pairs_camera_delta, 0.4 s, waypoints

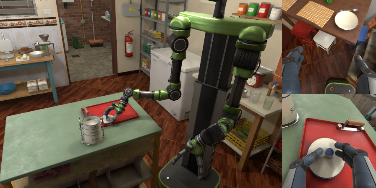R -251 168 1538, -81 56 21, -35 -73 59, 29, tips 0 -23 145, 12 23 147, -12 23 146. L 225 371 1019, -35 94 0, -75 -28 60, 126, tips 0 75 145, 12 -74 147, -12 -74 147. Base. Camera 1814, 2 -88 -48

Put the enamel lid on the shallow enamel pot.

R: position x=+1 y=+1 z=+1 rotation rx=+0.2 ry=+0.1 rz=+0.0 grip=-14 thumb thumb_x=+0 thumb_y=+6 thumb_z=+0 index index_x=+0 index_y=-8 index_z=+0 middle middle_x=+0 middle_y=-8 middle_z=+0 | L: position x=+0 y=-1 z=+0 rotation rx=+0.1 ry=+0.1 rz=-0.2 | base forward=+0 left=+0 turn_left=+0.0
